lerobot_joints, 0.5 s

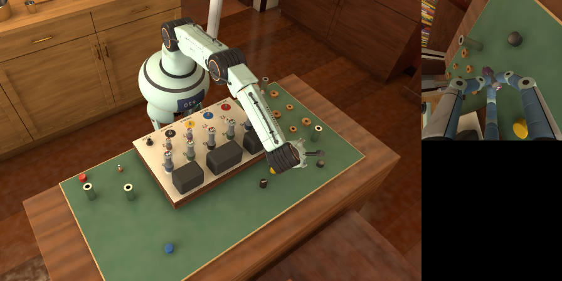R joints 5 62 43 43 93 56, 600 109 66, -27 69 -67, 24 -62 -74, 13, tips 0 -11 145, 16 8 146, -14 7 146. Torso joints 269. Base. Camera 1014 -583 999, -52 38 -77, 57 82 3
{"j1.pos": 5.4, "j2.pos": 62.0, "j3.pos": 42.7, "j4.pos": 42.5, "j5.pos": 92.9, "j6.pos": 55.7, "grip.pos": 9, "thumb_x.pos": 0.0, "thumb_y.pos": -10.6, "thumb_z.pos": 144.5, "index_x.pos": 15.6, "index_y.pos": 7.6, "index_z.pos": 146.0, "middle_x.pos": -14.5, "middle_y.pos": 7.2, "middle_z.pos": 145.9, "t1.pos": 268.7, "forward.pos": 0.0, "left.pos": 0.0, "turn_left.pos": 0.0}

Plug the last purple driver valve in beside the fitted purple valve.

{"j1.pos": 4.7, "j2.pos": 57.3, "j3.pos": 46.5, "j4.pos": 40.2, "j5.pos": 91.3, "j6.pos": 56.7, "grip.pos": 0, "thumb_x.pos": 0.0, "thumb_y.pos": -6.0, "thumb_z.pos": 142.0, "index_x.pos": -1.4, "index_y.pos": 3.6, "index_z.pos": 138.0, "middle_x.pos": 2.5, "middle_y.pos": 3.2, "middle_z.pos": 137.0, "t1.pos": 268.7, "forward.pos": -0.1, "left.pos": 0.0, "turn_left.pos": 0.0}
